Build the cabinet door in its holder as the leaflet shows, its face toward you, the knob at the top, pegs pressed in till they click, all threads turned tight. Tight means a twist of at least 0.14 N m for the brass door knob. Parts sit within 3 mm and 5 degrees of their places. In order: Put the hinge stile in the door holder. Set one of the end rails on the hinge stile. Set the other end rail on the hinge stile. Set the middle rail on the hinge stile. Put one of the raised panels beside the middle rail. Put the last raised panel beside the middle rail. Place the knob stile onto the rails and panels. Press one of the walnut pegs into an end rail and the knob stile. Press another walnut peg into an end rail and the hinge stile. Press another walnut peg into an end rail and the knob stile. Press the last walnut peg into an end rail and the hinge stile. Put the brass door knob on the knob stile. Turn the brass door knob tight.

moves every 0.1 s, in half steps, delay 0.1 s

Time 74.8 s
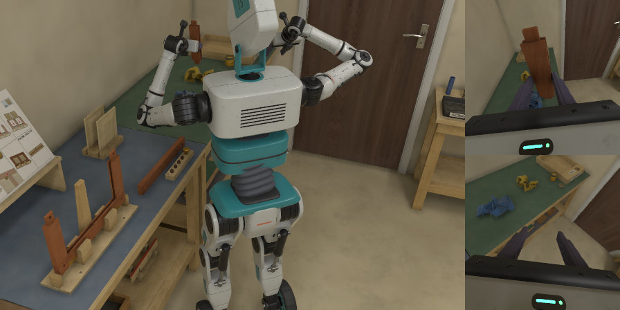C534 R548707763474572565593500537072e632691706 L459695752524535591597500474045e420736661

B500500545
R502500500 B500500535
B500500525
B500500515
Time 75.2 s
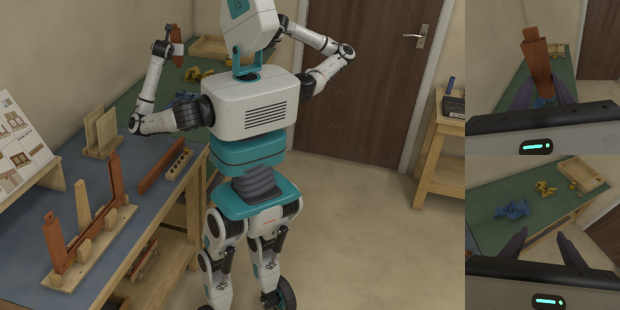C534 R526707765465572560586500551072e617691721 L440695741510535593599500489045e415736644

R504500498 L504500502
B500500501
B500500502
B500500504
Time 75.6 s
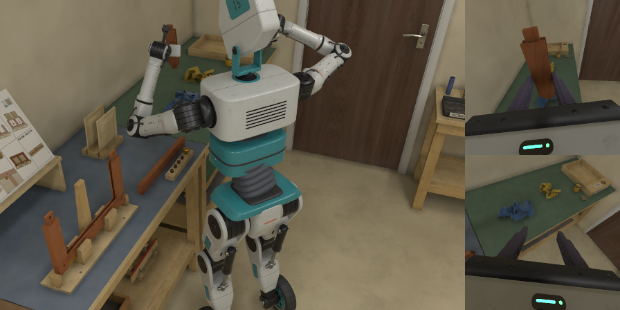C534 R524707765463572559585500552072e616691722 L439695740508535593600500491045e415736643

B500500506
B500500508
B500500510
B500500511
